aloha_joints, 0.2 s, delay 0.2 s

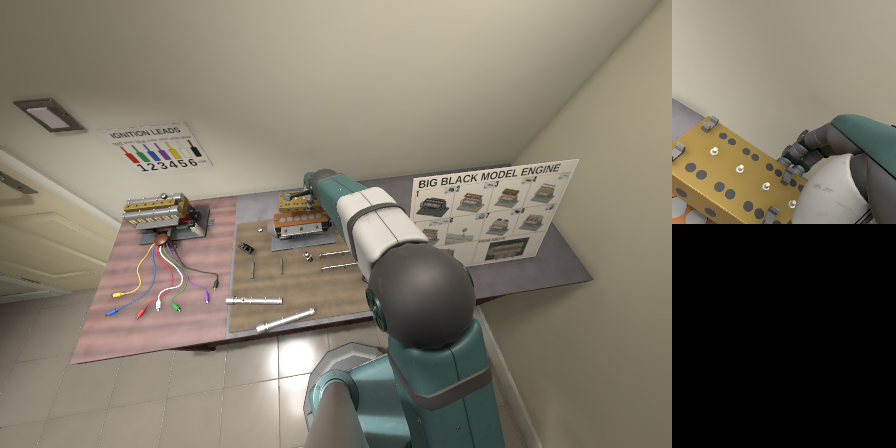R joints -91 44 83 14 19, 28 693 1095, -20 6 -98, 26 97 0, 59, tips 15 9 124, 23 83 125, 6 83 125. Torso joints 774. Base. Head 71 60. Camera -38 237 1709, 17 47 -87, 94 -33 0
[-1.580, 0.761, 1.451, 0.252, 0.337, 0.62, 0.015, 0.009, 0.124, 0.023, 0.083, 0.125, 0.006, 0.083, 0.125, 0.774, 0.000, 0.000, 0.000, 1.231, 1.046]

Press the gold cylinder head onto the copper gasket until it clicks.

[-1.577, 0.761, 1.453, 0.250, 0.335, 0.46, 0.016, 0.027, 0.123, 0.023, 0.074, 0.124, 0.006, 0.075, 0.123, 0.774, 0.000, 0.000, 0.077, 1.228, 1.046]
